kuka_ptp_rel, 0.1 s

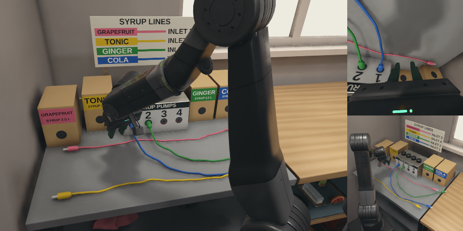R joints -55 28 98 -16 28 29, 441 383 86, 37 29 -88, -62 78 0, 28. Torso joints 337. Camera -271 242 575, 86 -5 -51, -3 -100 5

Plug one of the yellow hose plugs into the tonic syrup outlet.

PTP_REL {A1 -1.08, A2 -0.39, A3 0.04, A4 2.54, A5 -0.08, A6 -5.10}
